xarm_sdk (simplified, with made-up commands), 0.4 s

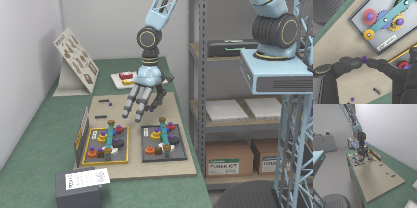R 541 170 80, 1 1 -100, 58 81 2, 8, tips 0 -18 158, 30 110 168, 0 13 160, -30 113 166. Base. Camera 406 1512 639, 8 -92 -37, -100 -7 -3
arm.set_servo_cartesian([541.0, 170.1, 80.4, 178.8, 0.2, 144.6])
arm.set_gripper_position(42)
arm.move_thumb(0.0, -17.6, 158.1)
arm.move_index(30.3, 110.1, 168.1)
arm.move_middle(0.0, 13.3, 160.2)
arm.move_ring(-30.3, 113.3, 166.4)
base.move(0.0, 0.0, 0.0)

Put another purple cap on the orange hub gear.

arm.set_servo_cartesian([535.6, 280.0, 80.2, 178.5, 0.1, 144.7])
arm.set_gripper_position(0)
arm.move_thumb(0.0, -15.4, 156.6)
arm.move_index(30.3, 110.2, 168.1)
arm.move_middle(0.0, 9.8, 158.1)
arm.move_ring(-30.3, 113.2, 166.5)
base.move(0.1, 0.0, 0.0)
